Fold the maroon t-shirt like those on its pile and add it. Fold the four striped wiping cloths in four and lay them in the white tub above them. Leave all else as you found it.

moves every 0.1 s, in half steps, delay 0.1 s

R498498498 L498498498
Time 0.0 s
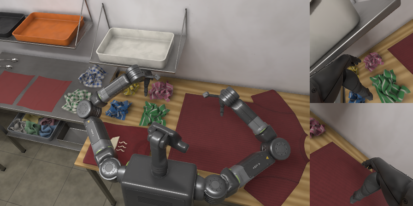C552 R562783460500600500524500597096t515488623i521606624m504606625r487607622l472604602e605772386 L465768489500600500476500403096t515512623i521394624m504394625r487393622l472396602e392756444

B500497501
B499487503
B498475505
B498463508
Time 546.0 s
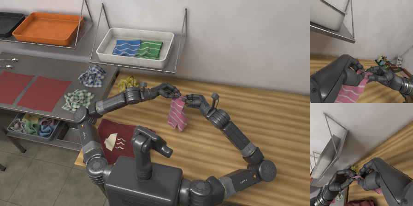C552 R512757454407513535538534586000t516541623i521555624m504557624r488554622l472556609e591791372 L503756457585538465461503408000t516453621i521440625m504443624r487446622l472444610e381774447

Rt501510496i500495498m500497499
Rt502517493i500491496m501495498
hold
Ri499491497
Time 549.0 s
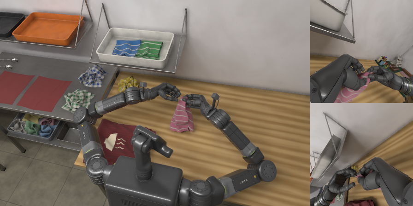C552 R512757454407513535538534586000t516543622i521555625m504556624r488552622l472554609e591792371 L503756457585538465461503408021t515471624i521435625m504436625r487435622l472433610e381774446

R502496498 L492496500t500503500i500497500m500496500r500496500l500497500
R506492496 L484492504
R512490494l500499500 L478490506t500504500i500496500m500496500r500497500l500497500
R516488494 L472488508
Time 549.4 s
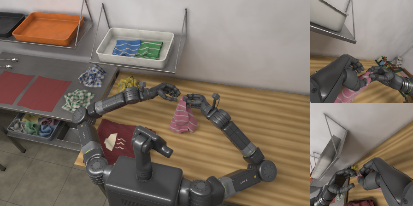C552 R513756453407513535538534586000t516543622i521555625m504556624r488552622l472554609e591791371 L501755458586538465461503408027t515474624i521432625m504432625r487431622l472430610e379774446

R518486494500498500500 L472490506i500498500
R520484492500494498500 L480496506
R522478490500488496500e508484486 L490504502500500502500r500499500l500499500
R530470486500484494500 L494508502500500504500
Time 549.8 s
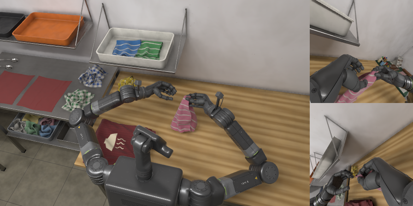C552 R517754452407514533536534587000t516543622i521555625m504556624r488552622l472554609e593789368 L496754460585538465461503408032t515476624i521430625m504430625r487430622l472428610e376774444

R534464484500480494500 L492512502500500504500t500501500i500499500m500499500r500499500l500499500
R536462483500478494500 L494516504500500504500
R534462484502476494500 L496516504500500504500t500501500r500499500l500499500
R534464484502476494500 L496516502500500504500
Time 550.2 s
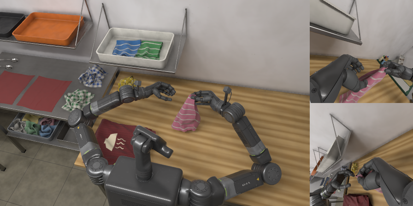C552 R524748449404518520525533591000t516543622i521555625m504556624r488552622l472554609e594786368 L495757460584541465461502408033t515477624i521429625m504429625r487429622l472427610e375774444

R532466484502476494500 L496516500500498504500t500501500i500499500m500499500r500499500l500499500
R528468484500476494500 L498516500500498504500
R526468484500478494500 L500516500500500504500
R524472484500478494500m500496498 L500518502500500504500
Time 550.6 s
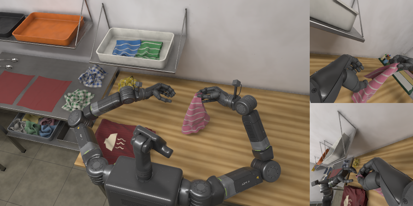C552 R530742446402521504511531594000t515543622i521555625m504556624r488552622l472554609e593783371 L495761461584543466462501408035t515478624i521428625m504428625r487428622l472426610e375775444

R524474484502478494500 L500520500500500504500
R522474486502476494500 L504520500
R520474486502476494500m500496499 L506520498502502502500
R518476486500476492500 L510522498502502502500
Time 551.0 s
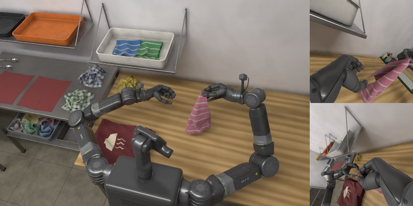C552 R535737443404525489497530595000t515544622i521556625m504555624r488552622l472554609e591779376 L496765461582545465461500408035t515478624i521428625m504428625r487428622l472426610e375777444

R518478486500478492500 L512522496502500504500
R518478486500478492500i499490496 L514524496502500504500
R516478484502478494500 L516524496
R516480486502476494500 L518526496502500502500
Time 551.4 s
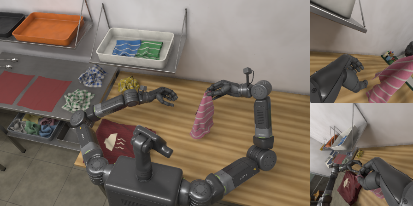C552 R540733440408530475484530594000t515544622i521555625m504555625r488552622l472554609e588774381 L499770461581547465461500408035t515478624i521428625m504428625r487428622l472426610e378779445

R514482486500476494500 L520526494502500502500e516504506
R512482486500478494500 L522526494502502504500
R508484486502480494500 L522524494
R506488488502482494500e490474512 L518520494
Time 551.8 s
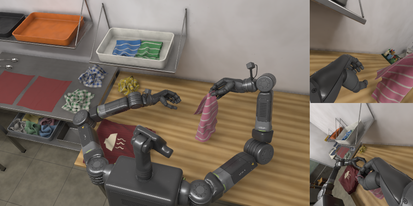C552 R543730437414533461471530591000t515544622i521556625m504555625r488552622l472554609e585768386 L503776461580549465460500408035t515478624i521428625m504428625r487428622l472426610e381780446

R504492492500488496500e494478506 L512514494
R500494496500494498500e498488500 L504506496
hold
L498500498500500502500
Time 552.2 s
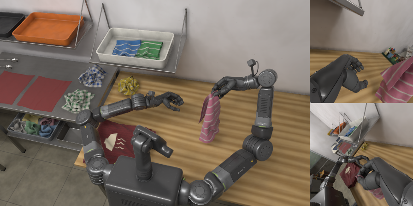C552 R544729436418536455465531588000t515544622i521556625m504555625r488552622l472554609e585765386 L505778460580549465460500408035t515478624i521428625m504428625r487428622l472426610e382781446

hold
hold
hold
hold
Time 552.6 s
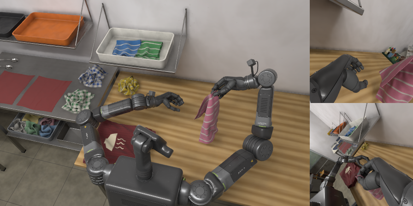C552 R544729436418536455465531588000t515544622i521556625m504555625r488552622l472554609e585765386 L505779460579550465460500408035t515478624i521428625m504428625r487428622l472426610e383781446

hold
hold
hold
hold
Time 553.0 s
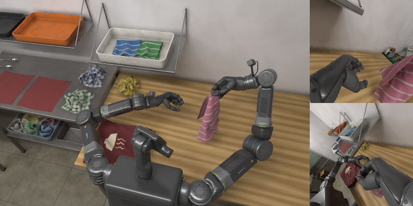C552 R544729436418536455465531589000t515544622i521556625m504555625r488552622l472554609e585765386 L505779460579550465460500408035t515478624i521428625m504428625r487428622l472426610e383781446

hold
hold
hold
hold
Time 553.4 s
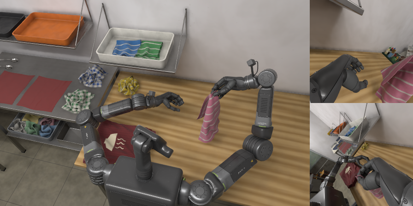C552 R544729436418536455465531589000t515544622i521556625m504555625r488552622l472554609e585765386 L505779460579550465460500408035t515478624i521428625m504428625r487428622l472426610e383781446

hold
hold
hold
hold
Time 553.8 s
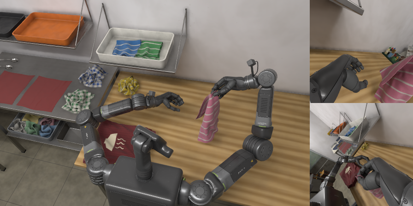C552 R544729436418536455465531589000t515544622i521556625m504555625r488552622l472554609e585765386 L505779460579550465460500408035t515478624i521428625m504428625r487428622l472426610e383781446

hold
hold
hold
hold
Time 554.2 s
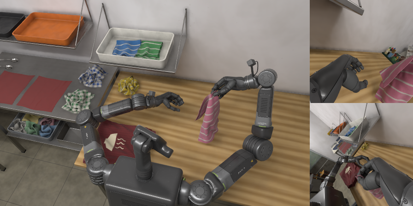C552 R544729436418536455465531589000t515544622i521556625m504555625r488552622l472554609e585765386 L505779460579550465460500408035t515478624i521428625m504428625r487428622l472426610e383781446

hold
hold
hold
hold
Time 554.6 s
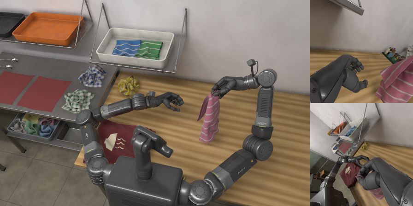C552 R544729436418536455465531589000t515544622i521556625m504555625r488552622l472554609e585765386 L505779460579550465460500408035t515478624i521428625m504428625r487428622l472426610e383781446

hold
hold
hold
hold
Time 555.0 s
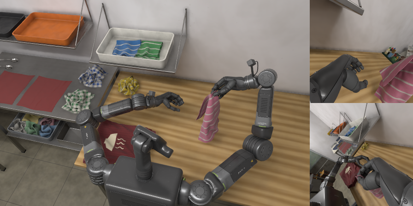C552 R544729436418536455465531589000t515544622i521556625m504555625r488552622l472554609e585765386 L505779460579550465460500408035t515478624i521428625m504428625r487428622l472426610e383781446

hold
hold
hold
hold
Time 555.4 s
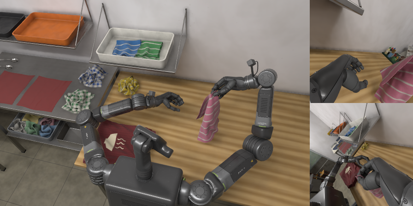C552 R544729436418536455465531589000t515544622i521556625m504555625r488552622l472554609e585765386 L505779460579550465460500408035t515478624i521428625m504428625r487428622l472426610e383781446

hold
hold
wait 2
L500498488500494500500
L502500476500488500500t501500500
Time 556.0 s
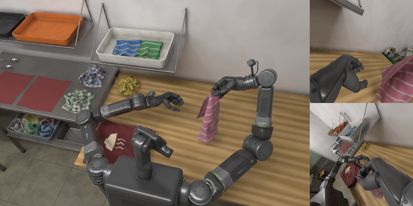C552 R544729436418536455465531589000t515544622i521556625m504555625r488552622l472554609e585765386 L505779460579550465460500408035t515478624i521428625m504428625r487428622l472426610e383781446

L505500460500482498500
L507500454500476498500
L511500452500472498500i500501500m500501500
L513500454500472498500i500499500m501500500r500501500
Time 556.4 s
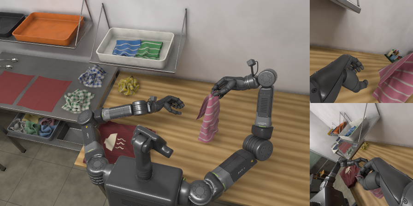C552 R544729436418536455465531589000t515544622i521556625m504555625r488552622l472554609e585765386 L507779453584550476473500404035t515478624i521428625m504428625r487428622l472426610e387783448

L513500458500472498500t500496500i500502500m500501500
R498498498 L515502462500472498500t500499500i500501500m500501500l500501500
L516502466500472498500t500497500i500502500e570496513
L516500468500472498500t500501500m500501500e574492511
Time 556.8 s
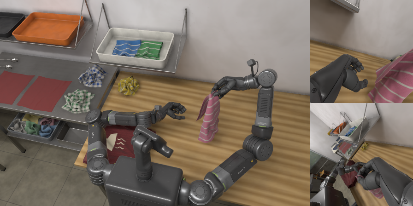C552 R544729436418536455465531589000t515544622i521556625m504555625r488552622l472554609e585765386 L510780446587548493492500400032t515476624i521429625m504429625r487429622l472427610e399784450

L518500472500472498500e578492507
L520500476500472498500t500501500r500501500
L520502482500476500500
L520500486500480500500t500501500l500501500
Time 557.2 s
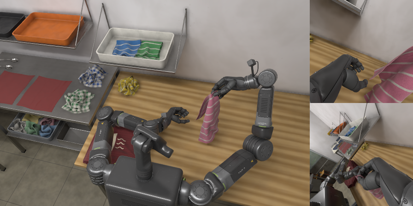C552 R544729436418536455465531589000t515544622i521556625m504555625r488552622l472554609e585765386 L514780442588547510511500401031t515476624i521430625m504430625r487429622l472427610e415783451

L522500492t500496500i500502500m500501500
L524500496t500499500i500501500m500502500r500501500l501502500
L524502500t500496500i500502500m500501500
L526502500t499500500m500501500r500501500
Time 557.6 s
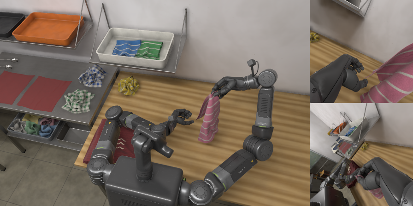C552 R544729436418536455465531589000t515544622i521556625m504555625r488552622l472554609e585765386 L519780441587547516518500402028t516474624i521431625m504431625r487430622l472428610e422783451

L526500504t500497500i500502500e520496496
L528500506t500501500i500500501m500501500r500501500e518494498
L522498508i500499500
L516500508i500499500
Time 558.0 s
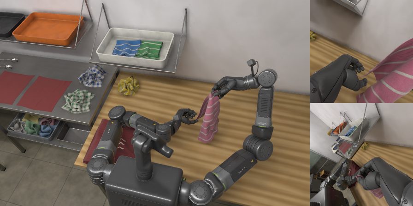C552 R544729436418536455465531589000t515544622i521556625m504555625r488552622l472554609e585765386 L525781442587547516518500402026t515473624i521432626m504432625r487431622l473429610e426782450

L508498504
hold
hold
Lt500498500i500503500m500502500r500503500l500502500
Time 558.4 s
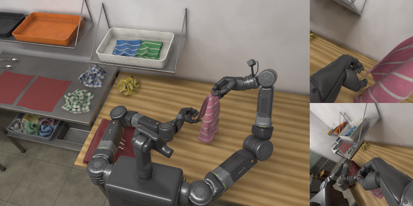C552 R544729436418536455465531589000t515544622i521556625m504555625r488552622l472554609e585765386 L527781443587547516518500402027t515474624i521432625m504432625r487432622l473429610e427782450

Lt500497500i500502500m500501500l500503500
Lt501490498i500505499m500502499
Lt500499500i500501500m500500501
Lt500495499i500504499m500502500r500503500l500503500
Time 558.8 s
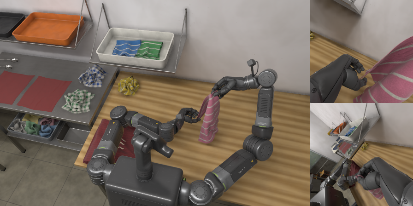C552 R544729436418536455465531589000t515544622i521556625m504555625r488552622l472554609e585765386 L527781443587547515518500402018t516468623i521436625m504434625r487434622l473432610e427782450

Lt499503501i500501500m500501500
Lt500501500
Lt500493498i500504499m500503499
Lt500501500i500499500m500499500
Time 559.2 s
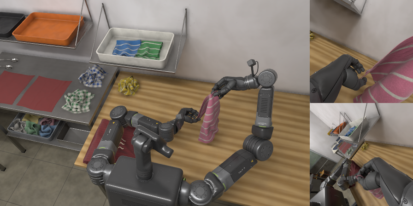C552 R544729436418536455465531589000t515544622i521556625m504555625r488552622l472554609e585765386 L527781443587547515518500402017t515468623i521438625m504435625r487437622l473434610e427782450

Lt500494499i500502500m500501500
Lt501489497i500505499m500503500r500503500l500504500
Lt502483495i500509498m500505499
Lt500505502i500498501m500499501r500501500l500501500
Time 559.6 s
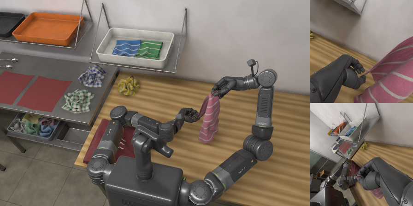C552 R544729436418536455465531589000t515544622i521556625m504555625r488552622l472554609e585765386 L527781443587547516518500402002t516457621i521443624m504438624r487439622l473437610e427782450

Lt499512504m500499501r500498500l500498500
Lt499510504i500498502m500501501r501500500l500500499
Lt499500500i500501500m500501500r500504500l500505500
Lt501489497i500506498m500503499r500506500
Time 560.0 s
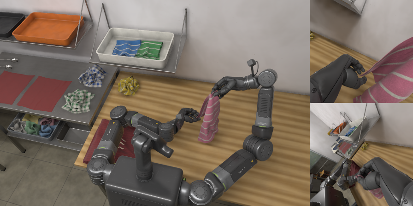C552 R544729436418536455465531589000t515544622i521556625m504555625r488552622l472554609e585765386 L527781443587547516518500402013t515467625i521439626m504439625r488440622l473438609e427782450

Lt500497500i500504500m500504500r500503500l500503500
Lt500496499i500503499m500502499
Lt501492497i500505498m500502499l500499500
Lt500499501i500503500m500504500r500502500l500502500
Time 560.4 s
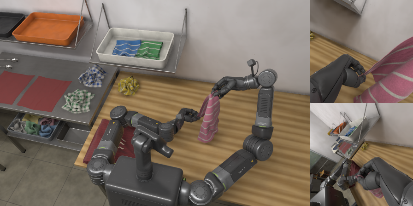C552 R544729436418536455465531589000t515544622i521556625m504555625r488552622l472554609e585765386 L527781443587547516518500402002t516460623i521445624m504442624r488443622l473441609e427782450

Li500501501m500503501r500506500l500505500
Lt499506502i500496501m500503501
Lm500505500r500506500l500505500
Lm500505500r500506499l500505500
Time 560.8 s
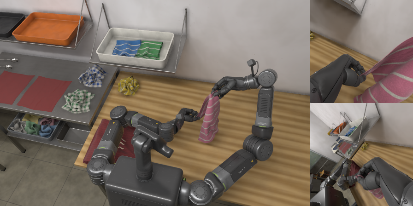C552 R544729436418536455465531589000t515544622i521556625m504555625r488552622l472554609e585765386 L527781443587547516518500402005t515464625i521442625m504446625r488449622l472446609e427782450

Lm500505500l500505500
Lm500505500
Lt501494498i500502499m500501499r500498500l500499500
Lt502485495i500507498m500502498
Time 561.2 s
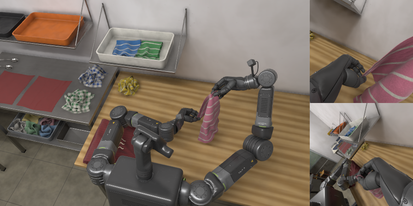C552 R544729436418536455465531589000t515544622i521556625m504555625r488552622l472554609e585765386 L527781443587547516518500402003t515464625i521441625m504451625r488453621l472450609e427782450

Lt502478492i499510496m500503497
Lt502480492i499510496
Li499509497
hold
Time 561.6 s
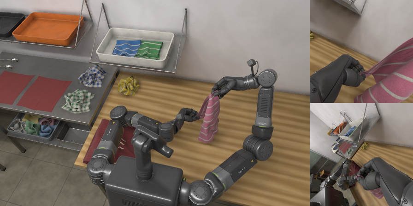C552 R544729436418536455465531589000t515544622i521556625m504555625r488552622l472554609e585765386 L527781443587547515518500402000t516458623i521443624m503449625r488451621l472448609e427782450

hold
hold
hold
hold
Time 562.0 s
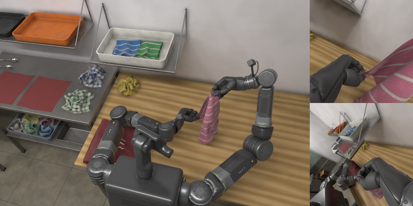C552 R544729436418536455465531589000t515544622i521556625m504555625r488552622l472554609e585765386 L527781443587547516518500402000t516458623i521443625m503449625r488451621l472448609e427782450

hold
hold
hold
hold
hold
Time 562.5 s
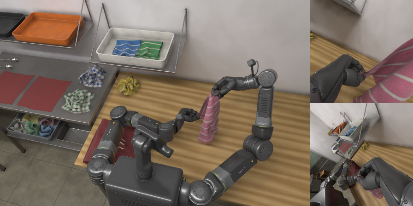C552 R544729436418536455465531589000t515544622i521556625m504555625r488552622l472554609e585765386 L527781443587547516518500402000t516458623i521443625m503449625r488451621l472448609e427782450

hold
hold
hold
hold
hold
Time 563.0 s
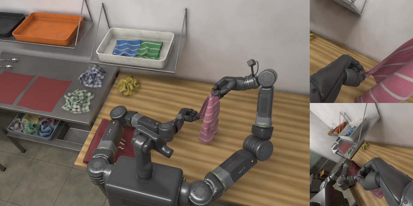C552 R544729436418536455465531589000t515544622i521556625m504555625r488552622l472554609e585765386 L527781443587547516518500402000t516458623i521443625m503449625r488451621l472448609e427782450

hold
hold
hold
hold
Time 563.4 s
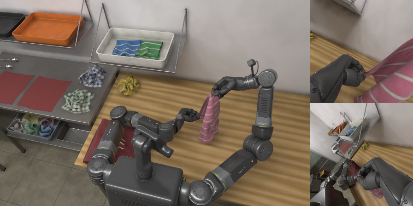C552 R544729436418536455465531589000t515544622i521556625m504555625r488552622l472554609e585765386 L527781443587547516518500402000t516458623i521443625m503449625r488451621l472448609e427782450

hold
hold
hold
hold
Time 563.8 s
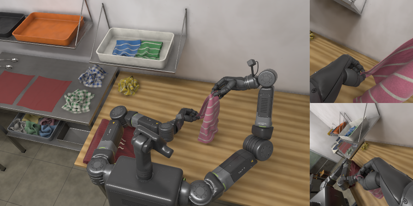C552 R544729436418536455465531589000t515544622i521556625m504555625r488552622l472554609e585765386 L527781443587547516518500402000t516458623i521443625m503449625r488451621l472448609e427782450

hold
R506498496504500498500 L492490498500500504500
R518500492508502494500e510490484 L488480496500504508500
R530500488512504490500e516484472 L484468494502506516500
R538504487516504488500e516488472 L480462490502510520500
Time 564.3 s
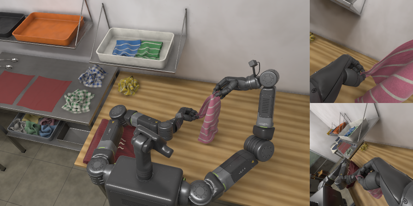C552 R548730435419540458467528590000t515544622i521556625m504555625r488552622l472554609e587764383 L525779443584552514516501401000t516458623i521443625m503449625r488451621l472448609e426779450

R544506487518504486500e516488468 L480458486500510524500
R544510489520504486500e519488464 L482460484500510524500e496434500
R542510489520504486500 L486458480500510524500e496418498
R540512487520504486500 L486458478502510524500e494410494
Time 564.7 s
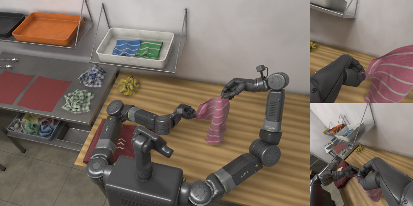C552 R557732433422552466471518594000t515544622i521556625m504555625r488552622l472554609e590762377 L522771440576565508509503400000t516458623i521443625m503449625r488451621l472448609e425766450

R540512489518506484500 L488458476500510524500e496410488
R540512491518506484500 L492458474500508524500e500410482
R538514489516504486500 L494460470502504524500e510410474
R538518491514504486500 L499460464502502526500e518410468
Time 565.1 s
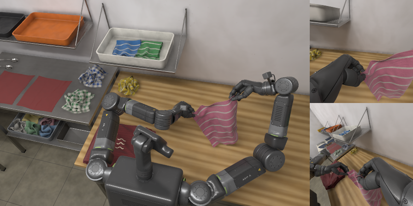C552 R566736432426563476476509597000t515544622i521555625m504555625r488552622l472554609e593763372 L520764434564577505503504400000t516458623i521443625m503450625r488451621l472448609e425748447

R538522491512506488500 L501460460502500526500e523408458
R536524493514506488500 L503460456502500526500e527412452
R534526492514506486500 L505462450502500526500e531412442
R534526492514506486500 L509460446502500526500e531408430
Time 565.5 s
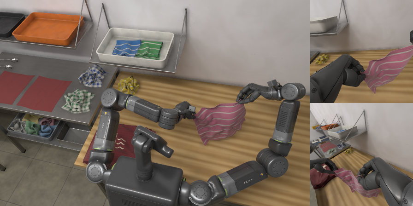C552 R574741431431571485480501598000t515544622i521555625m504555625r488552622l472554609e595765366 L521757426549587505502505400000t516458623i521443625m503450625r488451621l472448609e430730438

R534530492512506486500 L511460444502500526500e529408420
R534532494512508488500 L513462444504500524500e529416414
R526526496510506490500 L513468450502500520500e527434422
R518518496508504492500 L509476462502500514500e521454438
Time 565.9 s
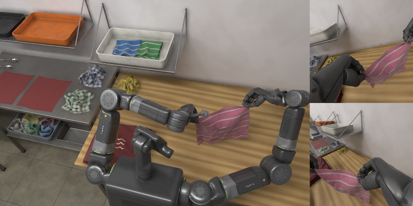C552 R581748430437577494485495599000t515544622i521555625m504555625r488552622l472554609e597769360 L523751416534594507501507400000t516458623i521443625m503450625r488451621l472448609e436714422

R508508498 L502486480500500508500e513476464
L498494492
hold
hold
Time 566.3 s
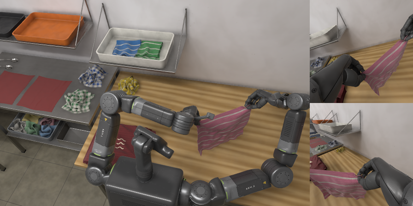C552 R583749430438578496485493599000t515544622i521555625m504555625r488552622l472554609e598770359 L524750413531595507501507400000t516458623i521443625m503450625r488451621l472448609e437710418

hold
hold
R498498498
hold
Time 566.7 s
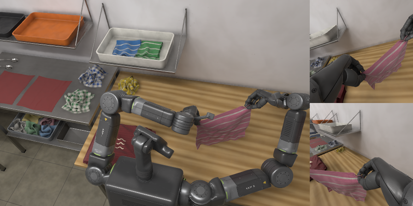C552 R583749430438578496485493599000t515544622i521555625m504555625r488552622l472554609e598770359 L524749413531595507501507400000t516458623i521443625m503450625r488451621l472448609e437710418

hold
hold
hold
hold
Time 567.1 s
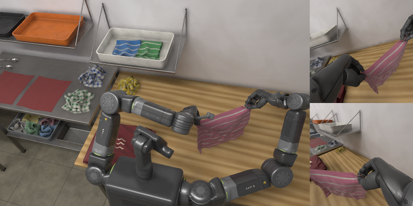C552 R583750430438578496485493599000t515544622i521555625m504555625r488552622l472554609e598770359 L524749413531595507501507400000t516458623i521443625m503450625r488451621l472448609e437710418

hold
hold
hold
hold
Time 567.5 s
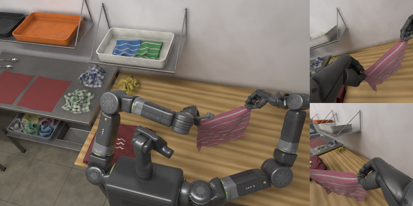C552 R583750430438578496485493599000t515544622i521555625m504555625r488552622l472554609e598770359 L524749413531595507501507400000t516458623i521443625m503450625r488451621l472448609e437710418

hold
hold
hold
hold
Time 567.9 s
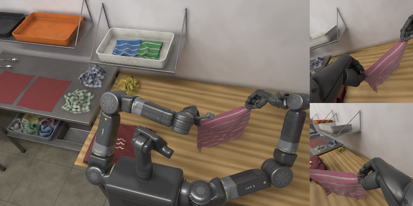C552 R583750430438578496485493599000t515544622i521555625m504555625r488552622l472554609e598770359 L524749413531595507501507400000t516458623i521443625m503450625r488451621l472448609e437710418

hold
hold
hold
hold
